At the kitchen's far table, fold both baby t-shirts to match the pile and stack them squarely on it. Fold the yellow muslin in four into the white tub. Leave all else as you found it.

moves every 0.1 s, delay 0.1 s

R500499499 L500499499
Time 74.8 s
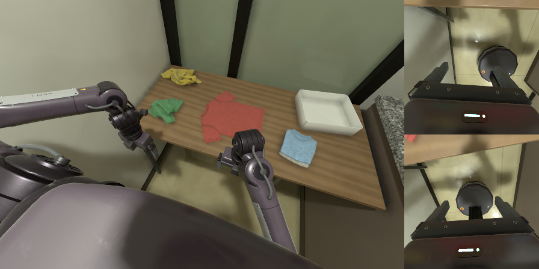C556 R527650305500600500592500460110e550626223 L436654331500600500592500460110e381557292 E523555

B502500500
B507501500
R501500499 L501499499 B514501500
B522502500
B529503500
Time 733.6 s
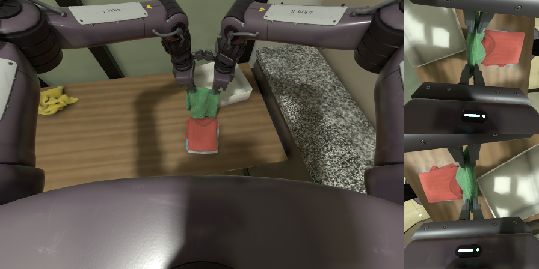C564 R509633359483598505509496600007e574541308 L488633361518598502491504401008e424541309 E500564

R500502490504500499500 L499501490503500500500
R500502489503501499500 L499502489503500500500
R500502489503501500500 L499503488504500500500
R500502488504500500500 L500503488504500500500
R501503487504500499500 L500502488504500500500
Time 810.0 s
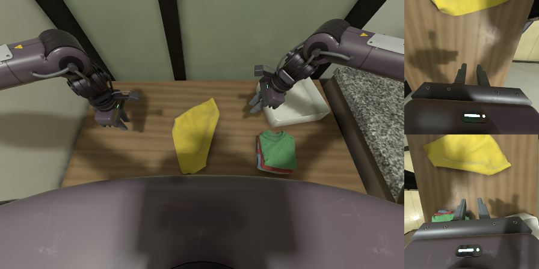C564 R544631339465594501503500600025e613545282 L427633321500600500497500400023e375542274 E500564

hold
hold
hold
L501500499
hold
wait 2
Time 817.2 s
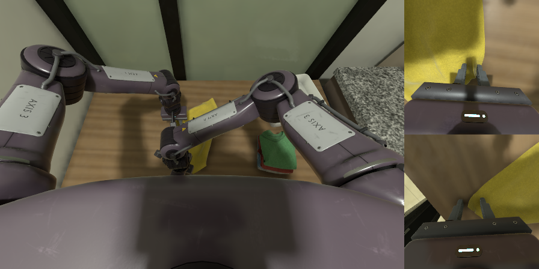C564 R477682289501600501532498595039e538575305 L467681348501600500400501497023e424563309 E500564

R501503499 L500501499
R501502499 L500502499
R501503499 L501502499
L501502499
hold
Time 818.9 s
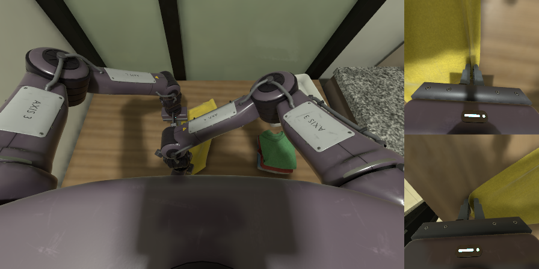C564 R478682290501600502532498595010e538575306 L467682348501600501400501498006e425564309 E500564

hold
R502503501500500500495
R502502502 L499503499
hold
L499502498
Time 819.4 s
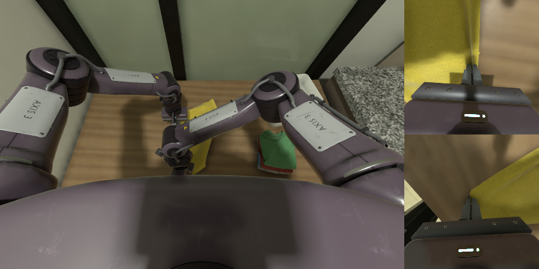C564 R478682291500600502532498595001e539575306 L467682348501600501400501498002e425564310 E500564

R502503501
hold
hold
hold
R502502501
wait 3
R502495500500500500500 L500493499499499500500
R502487500500499501500 L501484498499498500500
R502482500500499502500 L502477499500498501500
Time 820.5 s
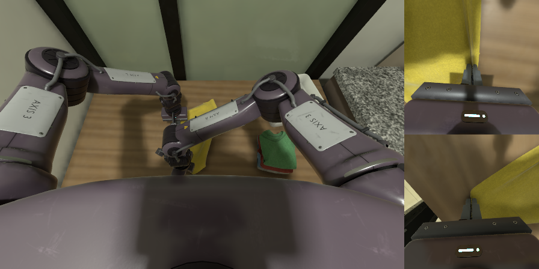C564 R478682291500600502532498595001e539574306 L467681348501600500400501497002e425563309 E500564

R503480499500500502500 L503475498500498501500
R504479499500500502500 L503474498500497500500
R504478499500499502500 L501474499500497500500
R505478500500499502500 L501473500500495500500
R505477501500499502500 L500473500501493500500
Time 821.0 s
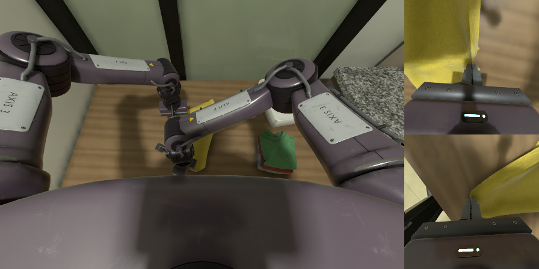C564 R480670291496600502530499595001e547567309 L468667348500600500400500491002e419554309 E500564

R507477501502499503500e514483505 L499473501503491500500
R508476502504498504500 L498472501503490499500
R509475504504498504500 L498471501503489499500
R511475505504498504500 L497471502504489499500e492484496
R513475507505498505500 L496472502504489499500e490484495
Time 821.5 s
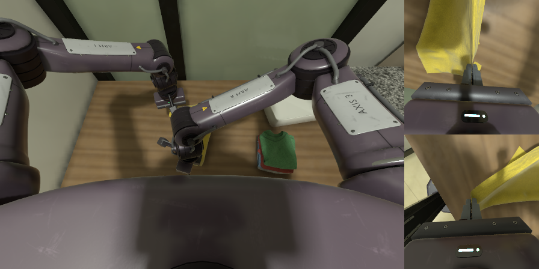C564 R483657293490599506528497596001e554559311 L467653349501600505403502475002e413548307 E500564

R514474508505498505500 L495471501503488499500e491488495
R514474508505498504500 L495471501503488500500e489490494
R514474509505498504500 L495471502504488499500e490490494
R514474510505498505500 L494472501504488498500
R513474510505498505500 L494473500504488497500
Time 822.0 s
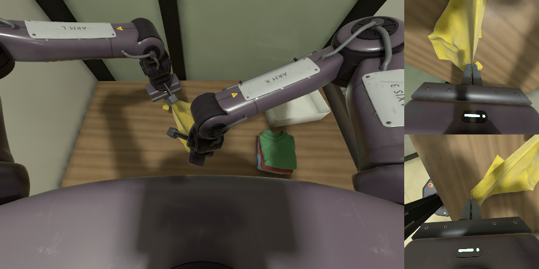C564 R491642298480597516524489596001e572548309 L463636350502599513413508452002e405539302 E500564

R513474511505497504500 L494473500504488497500
R513474512506497504500 L494473500504488496500
R512474514506497504500 L493474500504488496500
R512474515506496503500 L492475500504488496500
R512474516506496503500 L492475500505488496500
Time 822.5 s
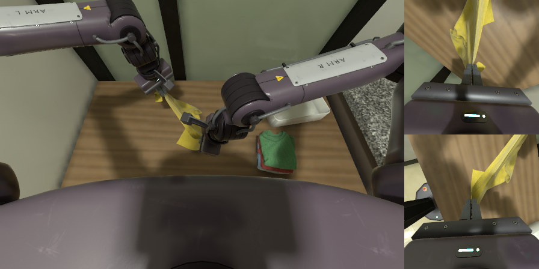C564 R497629305472593524521482596001e586542304 L460623351504598521425517436002e397536297 E500564

R512475517506497503500e526488482 L492477499505488496500
R511476518506497503500 L494477499504488496500
R510476518506497504500 L494477498504488496500
R509476518506497504500 L495478498504489496500e493493491
R508477517506497503500 L496479498504490495500e494492491
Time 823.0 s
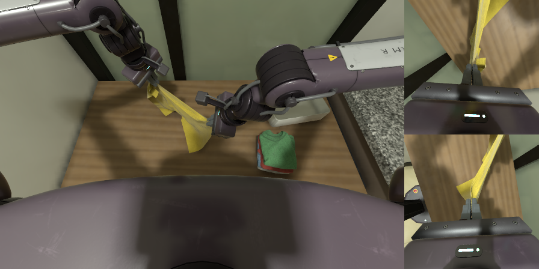C564 R504614317463587533516471594001e603537291 L456608351507595531445529421002e389532289 E500564

R507477517507498502500 L497480498504490495500e492496491
R506477517507498502500 L497481497504490494500
R505478517506498501500 L497482496504491494500
R505479517506498501500 L497483495504491495500
R504480516505498501500 L497484496504492495500
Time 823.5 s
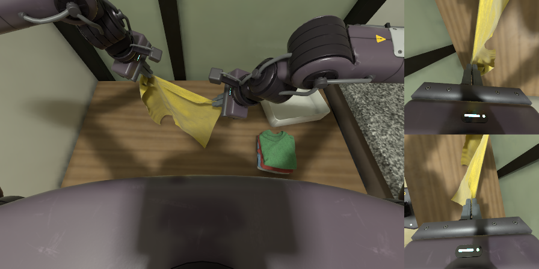C564 R507601327458581541512460591001e609535285 L454598350510591540465540416002e384531283 E500564

R505481515505498501500 L498485496503492496500
R504482514506498501500 L498485495503492496500
R504483514505498501500 L499486495503493496500e496493492
R503484514505498501500 L499487495503493496500e495492491
R502484513505498501500 L499488495503493496500e496494492
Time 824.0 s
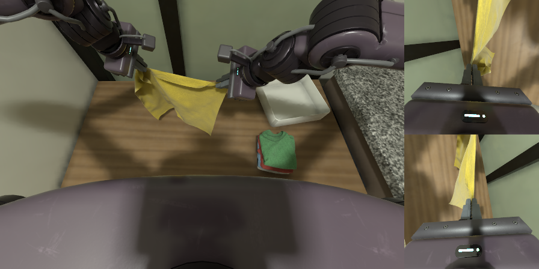C564 R509593334455577546510453588001e611534282 L453591348511588546479547414002e382530279 E500564

R501485512504499501500 L499490494503494496500e497498494
R501487510503499501500 L499491495503495497500e497499495
R501492506 L499494497501496498500
R501497501501500500500
L501499499500500500500
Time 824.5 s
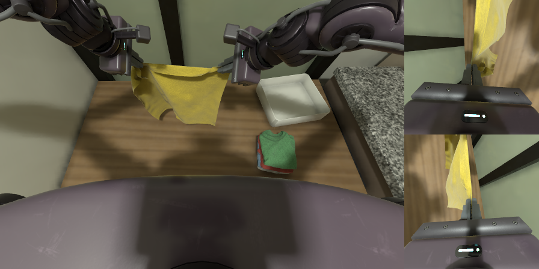C564 R510586341453573550508448585001e612534280 L452586346511585551492552415002e380528276 E500564

R500500498
L500499499
hold
hold
hold
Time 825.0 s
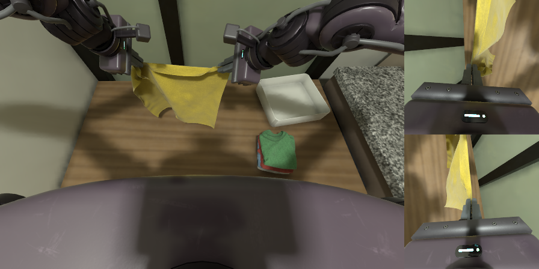C564 R510586341453573550509447585001e612534280 L452586346511585551492552415002e380528276 E500564

hold
hold
L500500498
hold
hold
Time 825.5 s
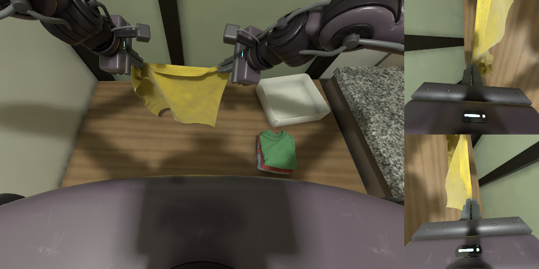C564 R510586341453573550509447585001e612534280 L452586346511585551492552415002e380528276 E500564

hold
hold
hold
hold
hold
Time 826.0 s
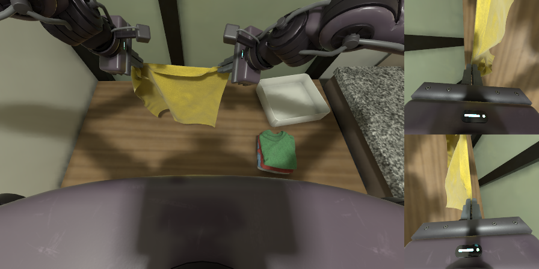C564 R510586341453573550509447585001e612534280 L452586346511585551492552415002e380528276 E500564

hold
hold
hold
hold
hold
hold
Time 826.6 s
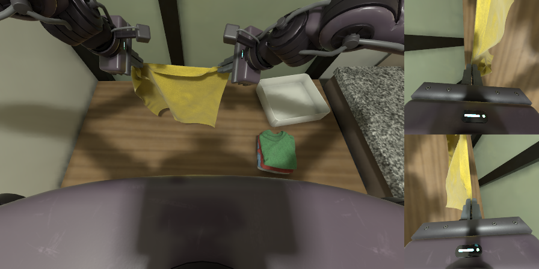C564 R510586341453573550509447585001e612534280 L452586346511585551492552415002e380528276 E500564

hold
hold
hold
hold
R501501494498500499500 L501501492498500500500
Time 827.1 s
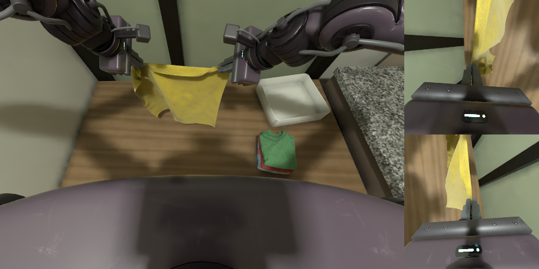C564 R510586341453573550509447585001e612534280 L452586346511585551492552415002e380528276 E500564

R503503488496500499500e499495500 L502503486496500500500e503495500
R503503485495500498500 L503503484495500500500e503489499
R503503485495500498500 L504503483495500500500e504487498
R503504484494501499500 L503504483494499500500e505488499
R503504484494501498500 L503505483493499500500e505488499
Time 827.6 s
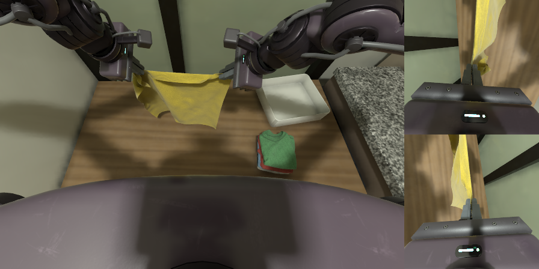C564 R511588335455578544507454589001e612532280 L453588339511589544492545411002e381523274 E500564

R503504484494500498500 L504505482493500500500e505488499
R503505484493500498500 L503505481493500501500e504491501
R503505483493501498500 L503505481493500501500e505491501
R503505482493501498500 L503505481493500500500e505491499
R503505482492500498500 L503505481493500500500e504494500
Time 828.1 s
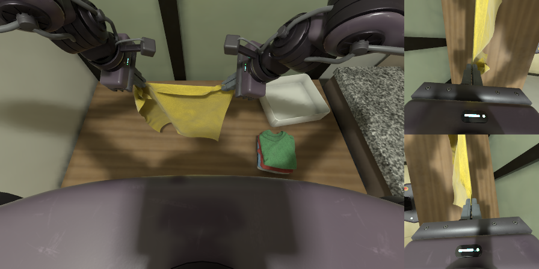C564 R513590327458584535507464593001e612531280 L455591331510594533492534406002e383518274 E500564

R503505482492500498500 L503505480492499500500e504497503
R503505482492500498500 L504505479492499500500e504498504
R504505481492500498500 L504505478492500500500
R504505478492500498500 L503505477491500501500
R503505477491500497500 L503505476491500501500
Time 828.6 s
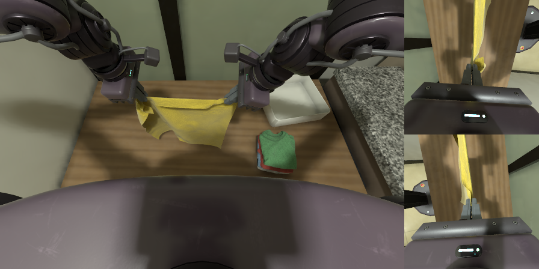C564 R514593318462590522507479597001e612530280 L457594320510598519493520402002e384516274 E500564

R503505477491499497500 L504505476491500500500
R503504477491499498500 L504505476491499500500
R504505477491500498500 L503505477491499501500
R504506478491500498500 L503506478491500501500
R503506480491500498500 L503507481491500500500e504499505
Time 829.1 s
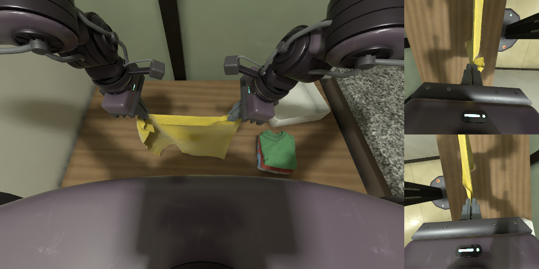C564 R516596305466594507506495600001e611530280 L458597308508600502494503400002e385516276 E500564

R502507483490500497500 L502508485491500500500
R502509487490499497500 L501510491492500500500
R501511492491499498500 L500514497493499500500
R501517500495500499500e496505507 L500520505
R501522508e496506507 L501524512
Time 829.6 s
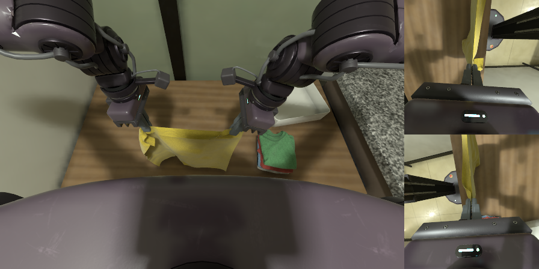C564 R517601298470595490505513599001e609532283 L459603301508599487494487401002e387518280 E500564

R501524513501500500500e497508507 L501524515502500500500
R501524516503500500500e497509507 L501522516504500500500
R501522518504500500500e496508507 L501521518505500500500
R501521519505500499500 L501520519505500500500e505512512
R502521520505500499500 L501519521505500500500
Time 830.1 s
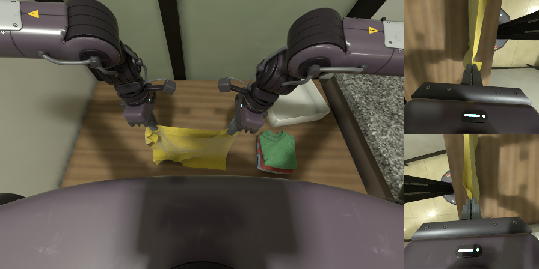C564 R518616307470595492505510599001e607537288 L460617311508599491495491401002e391524288 E500564

R501520522505500500500 L501519521505500500500
R501520522505500500500 L501519521505500499500
R502519521505500500500 L502519521504500499500
R502519521504501500500 L501519521504500500500
R501519521504501500500 L501519520505500500500
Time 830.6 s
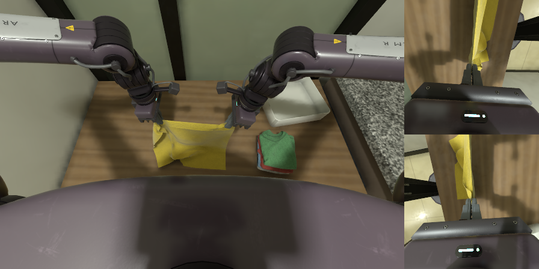C564 R518626318471596500505502600001e605541290 L461627322509600498494498400002e394528292 E500564

R501519520505500500500 L501519520505500500500
R501519520505500499500 L501519520504500500500
R501519520504500499500e492506508 L501518520504500500500e509507509
R501519520504500500500e492506507 L500518520504500500500e510507509
R502518520504500500500e493508506 L501517520505500499500e509509508
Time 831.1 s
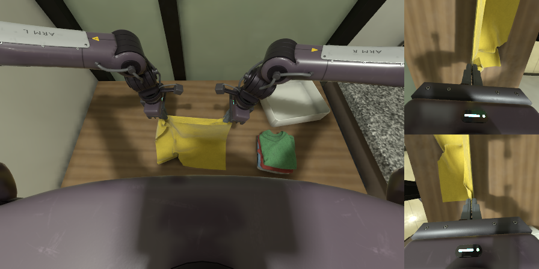C564 R519637330471596507505495600001e601545294 L461638334509599505494506400002e398533297 E500564

R502518520504500500500e492508507 L501518519504500499500
R501517520505500500500 L501517519504500500500
R501517519505500500500 L501517518504500500500
R501517519504500500500 L501516518504500500500e506518506
R501517519504500500500 L501516519504500500500e504523505
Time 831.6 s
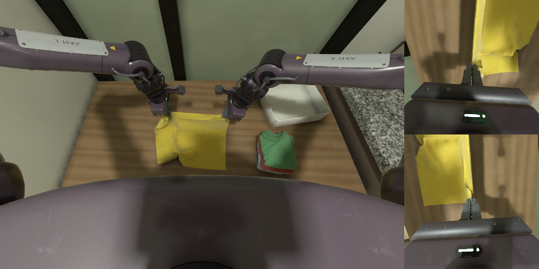C564 R520648341471595514505487599001e598550297 L462649345509599513494513401002e403539301 E500564

R501516518504500499500 L501516518504500500500e506519505
R501515518504500499500 L500515517505500500500e508513505
R501515518504500500500 L501514517505500500500e509510505
R501514517504501500500 L501514518504500499500e511510506
R501514517505501500500e492506504 L501514517504500499500e511513505
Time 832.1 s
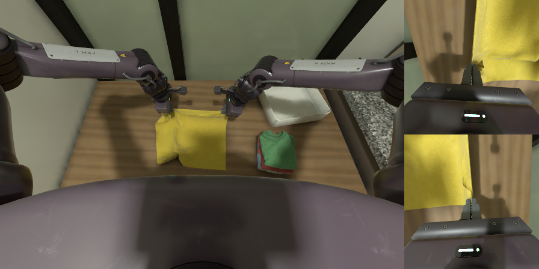C564 R520657352472594520505480598001e593554299 L462657356510597520494521402002e407547304 E500564

R501514517505500500500e490509505 L501513516504500500500e509517503
R501513516504500500500 L501512516504500500500e508520503
R501512515504500500500 L500513515504500500500e509518503
R501513514504500500500 L500513513504500500500
R501513514504500499500 L501512513504500500500
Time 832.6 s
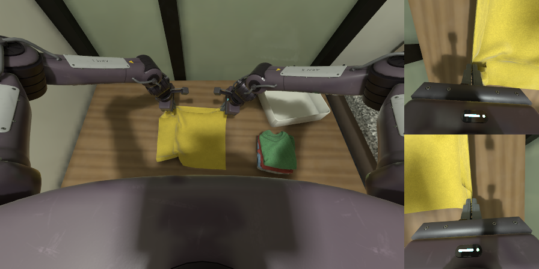C564 R521665362472592528505473596001e589560301 L463666365510596527494527404002e410555305 E500564

R501512513504500499500 L501512512504500500500
R501512512504500500500 L500512512505500499500
R500512510505500500500 L500512510505500499500
R500511509506500500500 L500511508505500500500
R501506505 L500506505
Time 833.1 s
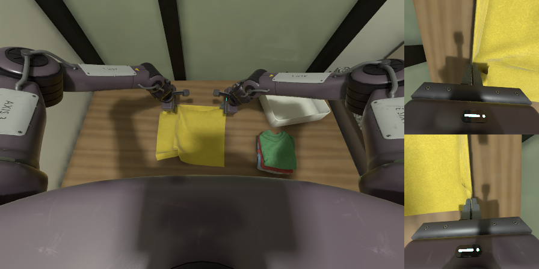C564 R521673369473590534505466594001e584565303 L463673373511593534494535406002e414562306 E500564

hold
hold
L500498499501499500500
R500499499
hold
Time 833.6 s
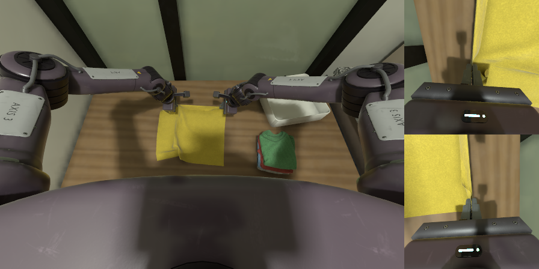C564 R521675371472589537505463593001e584567302 L463675374510592537495538407002e415563306 E500564

hold
hold
hold
R499499498
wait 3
R500504503503500500500 L500504502502500500500
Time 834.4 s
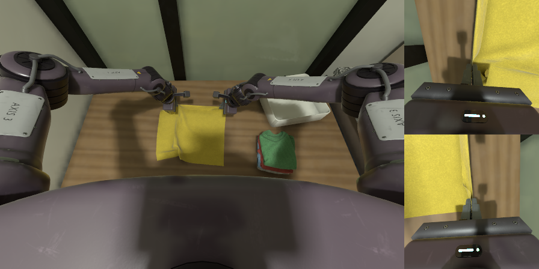C564 R521675371473589537505463593001e583567303 L463675374510592537495538408002e415563306 E500564

R501509507504500500500 L500509506504500499500
R501507504503500500500 L500507504
R500501501 L500501501501500500500
hold
hold
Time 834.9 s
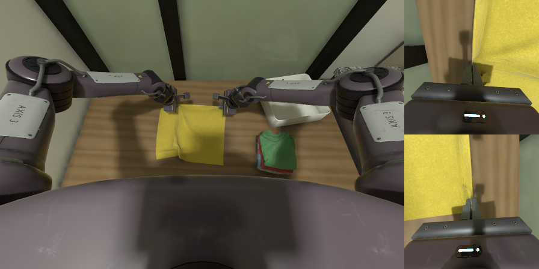C564 R521678373472587541505459591001e582569302 L464678376511591540495541409002e416565305 E500564

hold
hold
L500500499500500500506
hold
hold
hold
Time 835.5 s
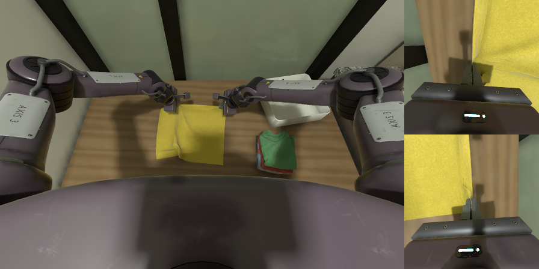C564 R521677373472587541505459591001e582569302 L464678376511591540495541409002e416566306 E500564

hold
hold
L499500499500500500506
hold
L500500499500500500505
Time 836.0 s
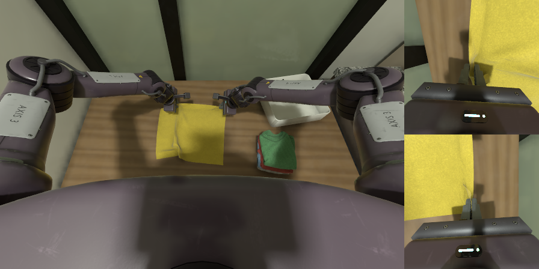C564 R521677373472587541505459591001e582569302 L463678376511591540495541409012e416566306 E500564

L500500499
L500500498500500500505
L500500498
L500500499
hold
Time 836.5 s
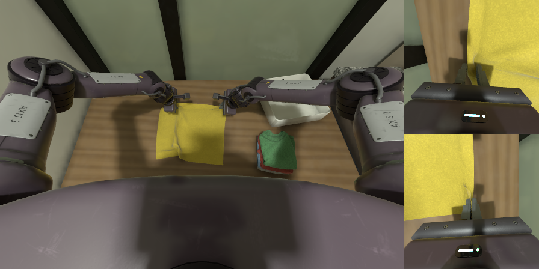C564 R521677373472587541505459591001e582569302 L463678376511591540495541409022e416566306 E500564

hold
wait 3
L499490497499500500506
L498481496497499500508
L496479496496498499500
L496483494495497499500e499489502
